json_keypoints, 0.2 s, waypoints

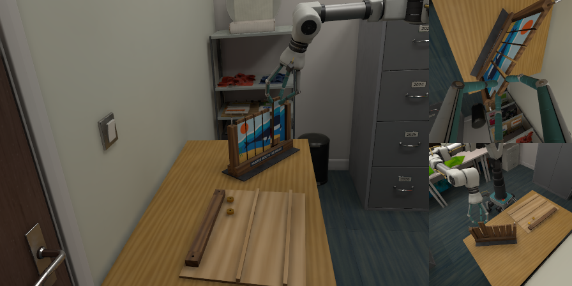R 477 -666 226, 28 -29 -92, 62 -67 40, 29, tips 0 -14 196, 23 7 198, -24 7 198. Base. Camera 679 574 595, 3 -92 -38, -100 0 -8
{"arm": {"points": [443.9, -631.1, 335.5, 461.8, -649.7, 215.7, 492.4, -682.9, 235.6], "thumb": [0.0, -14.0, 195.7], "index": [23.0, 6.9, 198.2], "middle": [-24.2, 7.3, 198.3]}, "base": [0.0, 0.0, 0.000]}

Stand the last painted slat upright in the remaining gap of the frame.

{"arm": {"points": [452.2, -641.2, 334.5, 475.2, -665.1, 217.9, 496.5, -688.2, 231.9], "thumb": [0.0, -13.8, 195.6], "index": [5.8, 3.7, 193.5], "middle": [-7.3, 3.8, 193.8]}, "base": [0.1, 0.2, 0.000]}
